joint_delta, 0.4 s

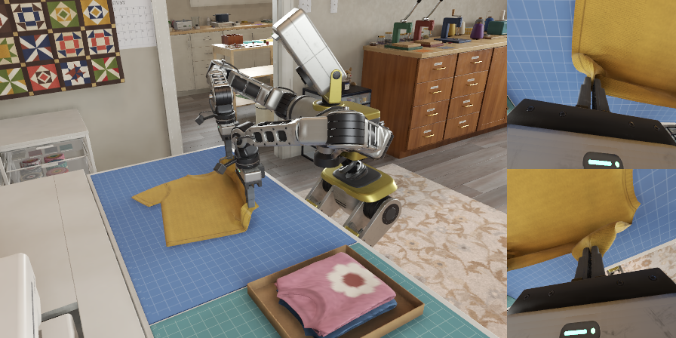R joints 124 43 -107 119 117 -85 88, 345 -144 878, -4 1 -100, -29 -96 0, 3. L joints 118 31 -113 107 113 -77 55, 402 107 829, -3 1 -100, -23 -97 0, 5. Torso joints 228. Base. Camera 865 993 1395, -43 -80 -42, -87 49 -3

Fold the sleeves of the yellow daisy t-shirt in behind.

R456478501409531463394497 L472466505419549446451502 B500500500
